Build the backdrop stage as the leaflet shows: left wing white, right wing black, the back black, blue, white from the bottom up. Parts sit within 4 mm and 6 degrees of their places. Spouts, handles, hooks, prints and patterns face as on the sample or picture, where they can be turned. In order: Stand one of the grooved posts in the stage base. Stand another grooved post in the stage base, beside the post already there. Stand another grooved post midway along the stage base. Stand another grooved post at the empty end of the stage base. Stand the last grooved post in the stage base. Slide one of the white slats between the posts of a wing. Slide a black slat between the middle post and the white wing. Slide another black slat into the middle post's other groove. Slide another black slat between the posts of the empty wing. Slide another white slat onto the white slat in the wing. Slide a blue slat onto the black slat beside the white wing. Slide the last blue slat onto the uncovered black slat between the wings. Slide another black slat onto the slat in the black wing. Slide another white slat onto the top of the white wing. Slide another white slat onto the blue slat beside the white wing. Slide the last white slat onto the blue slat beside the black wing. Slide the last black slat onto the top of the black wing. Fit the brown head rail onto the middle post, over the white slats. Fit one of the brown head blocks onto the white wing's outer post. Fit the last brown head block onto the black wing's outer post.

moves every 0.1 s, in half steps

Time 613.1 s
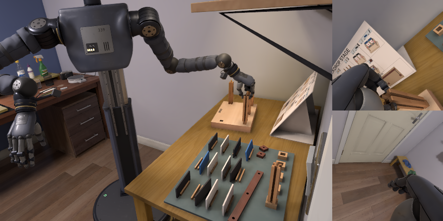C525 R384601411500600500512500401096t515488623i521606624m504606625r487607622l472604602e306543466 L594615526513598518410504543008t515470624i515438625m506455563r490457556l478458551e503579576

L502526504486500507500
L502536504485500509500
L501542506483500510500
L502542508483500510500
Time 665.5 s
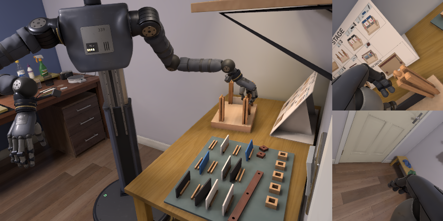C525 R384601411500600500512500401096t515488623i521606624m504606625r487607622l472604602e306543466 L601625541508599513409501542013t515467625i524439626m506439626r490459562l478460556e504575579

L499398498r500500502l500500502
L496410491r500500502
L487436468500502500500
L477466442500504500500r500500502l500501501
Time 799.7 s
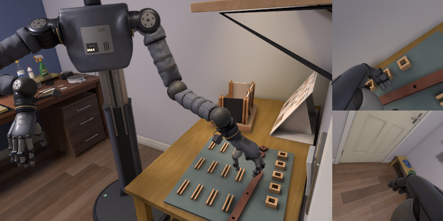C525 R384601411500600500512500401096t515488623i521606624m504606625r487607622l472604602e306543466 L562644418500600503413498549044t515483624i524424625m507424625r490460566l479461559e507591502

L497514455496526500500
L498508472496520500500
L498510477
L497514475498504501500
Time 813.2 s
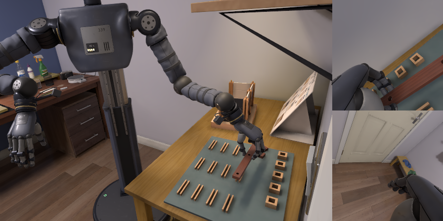C525 R384601411500600500512500401096t515488623i521606624m504606625r487607622l472604602e306543466 L570634435503600499419503558020t515472624i523437625m506437625r490458556l478459551e514591523

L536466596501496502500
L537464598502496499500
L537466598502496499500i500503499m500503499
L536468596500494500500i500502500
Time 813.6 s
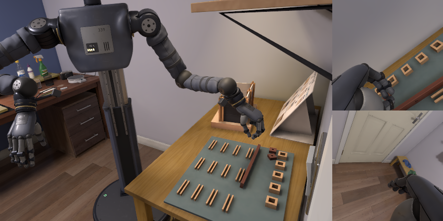C525 R384601411500600500512500401096t515488623i521606624m504606625r487607622l472604602e306543466 L578626456502600499417503556000t516458621i523443623m506444623r490457556l478458551e517589540

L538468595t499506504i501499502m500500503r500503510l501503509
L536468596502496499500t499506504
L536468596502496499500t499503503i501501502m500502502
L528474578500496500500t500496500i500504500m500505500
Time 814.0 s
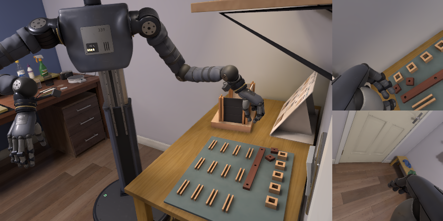C525 R384601411500600500512500401096t515488623i521606624m504606625r487607622l472604602e306543466 L586619477503600499415503553006t515464625i524442626m506444626r490460565l479461559e517584555

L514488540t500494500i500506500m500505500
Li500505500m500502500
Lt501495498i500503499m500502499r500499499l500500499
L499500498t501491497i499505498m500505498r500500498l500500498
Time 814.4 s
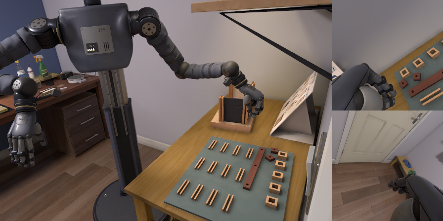C525 R384601411500600500512500401096t515488623i521606624m504606625r487607622l472604602e306543466 L587618482503600499415503552000t515458624i524448626m506448625r490460566l479461559e517583559

L498504492t501496498i499500499m500501499
L497512479t500510501i501489501m500489501r501500500l501500500
L491528458t500521501i502480501m500481501r500500502l501500501
L487544440501502502500t500524501i500482500m500479500
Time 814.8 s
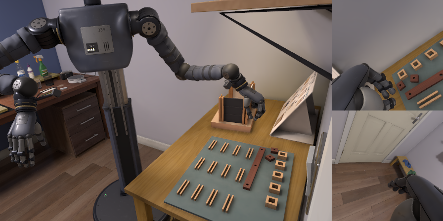C525 R384601411500600500512500401096t515488623i521606624m504606625r487607622l472604602e306543466 L587621477503600499415503552012t515465625i524438626m507439626r490460565l479461558e517584555

L485556430i499485500m500485500l500500501
L485560425
L484562424501500502500i500496500m500497500
L486560423501502502500
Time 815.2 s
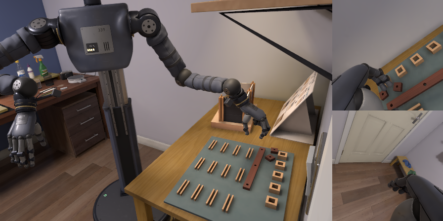C525 R384601411500600500512500401096t515488623i521606624m504606625r487607622l472604602e306543466 L583634461501600500415501553043t515482625i524424626m507424626r490460566l479461559e517589541

L488558426
L488556433
L489546448499500503500
L494534468
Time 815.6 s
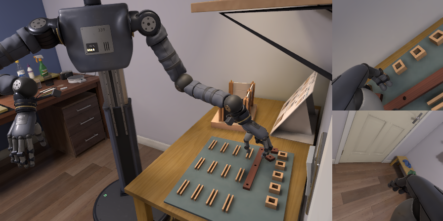C525 R384601411500600500512500401096t515488623i521606624m504606625r487607622l472604602e306543466 L581646447500600500415500553043t515482625i524424626m507424626r490460566l479461559e516591527

L498518486
L498506496
hold
hold
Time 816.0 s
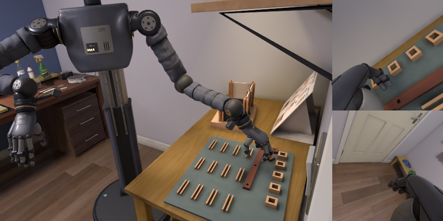C525 R384601411500600500512500401096t515488623i521606624m504606625r487607622l472604602e306543466 L580648445500600500415500553043t515482625i524424626m507424626r490460566l479461559e515591525

hold
hold
L501514502498500496500t500493500i500506500m500506500
L499530503497500495500
L497540504i500506500m500506500
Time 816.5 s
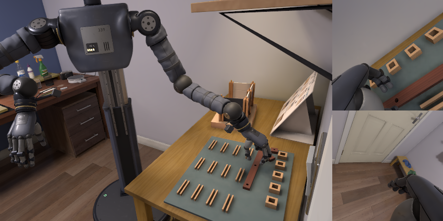C525 R384601411500600500512500401096t515488623i521606624m504606625r487607622l472604602e306543466 L580652445502600499416502553032t515476625i524429626m507429626r490460566l479461559e514591525

L500540500499500498500t500496499m500502499
L500534500t500492498i499504499m500504499r500499498l500500498
L500522500t499500500i500501500m500501500r500499500l501500500
L500510500l500500501
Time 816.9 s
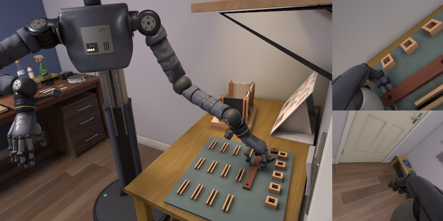C525 R384601411500600500512500401096t515488623i521606624m504606625r487607622l472604602e306543466 L580658445502600499416503553025t515472624i524432625m507432625r490459565l479461559e513592523

Lt500504501r500500501
hold
Lt500504501
Lt500498501i500505500m500504500
Lt500496500i500506500m500505500
Lt500495500i500506500m500505500
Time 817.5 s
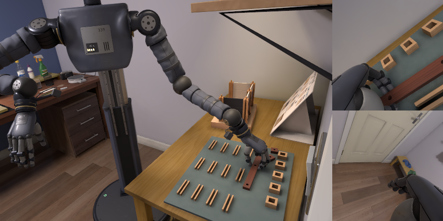C525 R384601411500600500512500401096t515488623i521606624m504606625r487607622l472604602e306543466 L580658445502600499416503553023t515472625i524435626m507434626r490459566l478461560e513592523

Lt500498499i500502499m500501499
Lt501493499i499503499m500502499r500500499l501500499
Lt501489497i499505498m499504498r500500497l501500497
Lt501487496i499506498m499505498
Lr500500497l501500497
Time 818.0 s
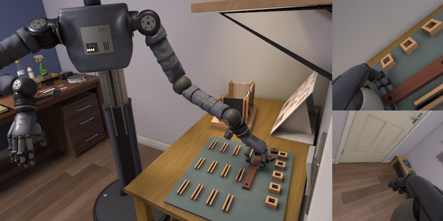C525 R384601411500600500512500401096t515488623i521606624m504606625r487607622l472604602e306543466 L580658445502600499416502553021t515471624i524436625m506435625r490459564l479461558e513592523

Li499507498m500505498r500500497l501500498
Ll500500498
Lr500500497l500500498
hold
Lr500499497l500499498
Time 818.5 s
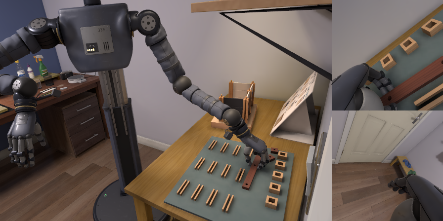C525 R384601411500600500512500401096t515488623i521606624m504606625r487607622l472604602e306543466 L580658445502600499416502553021t515472624i524436625m506435625r490460560l479461554e513592523

L503498501
L503482501r500499497l500499498
L503462507
L514446529
